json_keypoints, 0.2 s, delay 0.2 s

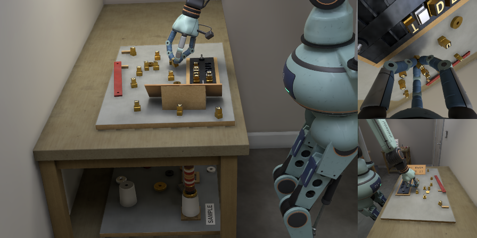R 459 -69 56, 34 21 -92, 81 44 40, 9, tips 0 -10 145, 13 5 146, -13 6 146. Base. Camera 390 1538 722, 4 -87 -49, -100 -2 -4
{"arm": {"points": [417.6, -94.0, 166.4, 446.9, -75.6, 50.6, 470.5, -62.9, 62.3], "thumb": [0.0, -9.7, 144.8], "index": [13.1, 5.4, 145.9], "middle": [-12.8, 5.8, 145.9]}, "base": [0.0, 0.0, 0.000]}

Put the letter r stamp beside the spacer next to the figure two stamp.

{"arm": {"points": [417.8, -94.1, 158.0, 450.8, -73.7, 44.0, 467.0, -65.0, 52.0], "thumb": [0.0, -9.5, 143.8], "index": [7.2, 4.1, 143.3], "middle": [-7.9, 4.0, 143.0]}, "base": [0.1, 0.0, 0.000]}
